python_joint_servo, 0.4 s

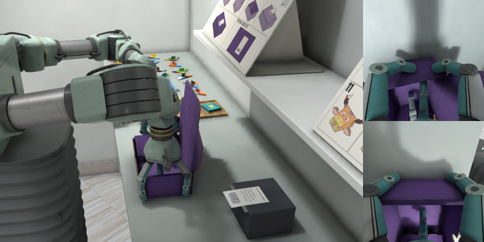R joints 105 18 -120 104 -102 75 87, 462 -69 778, 0 -2 -100, -88 47 -1, 111, tips 0 -62 146, 54 30 147, -58 32 146. L joints 84 36 -87 118 -143 103 83, 490 120 805, 29 -7 -96, 81 54 21, 38, tips 0 27 133, 23 -12 133, -24 -14 133. Torso joints 235. Base. Camera 388 -908 1386, 13 89 -44, 99 -14 1
right.servo_j([1.840, 0.309, -2.097, 1.817, -1.781, 1.311, 1.522])
right.gripper.move(0.111)
right.move_thumb(0.000, -0.062, 0.146)
right.move_index(0.054, 0.030, 0.147)
right.move_middle(-0.058, 0.032, 0.146)
left.servo_j([1.460, 0.629, -1.522, 2.068, -2.502, 1.799, 1.446])
left.gripper.move(0.038)
left.move_thumb(0.000, 0.027, 0.133)
left.move_index(0.023, -0.012, 0.133)
left.move_middle(-0.024, -0.014, 0.133)
torso.move(0.235)
base.move(0.000, 0.000, 0.000)

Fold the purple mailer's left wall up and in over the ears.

right.servo_j([1.837, 0.287, -2.109, 1.807, -1.785, 1.322, 1.520])
right.gripper.move(0.110)
right.move_thumb(0.000, -0.061, 0.146)
right.move_index(0.053, 0.030, 0.147)
right.move_middle(-0.057, 0.033, 0.147)
left.servo_j([1.447, 0.566, -1.575, 1.941, -2.450, 1.843, 1.372])
left.gripper.move(0.036)
left.move_thumb(0.000, 0.025, 0.133)
left.move_index(0.023, -0.015, 0.133)
left.move_middle(-0.022, -0.014, 0.133)
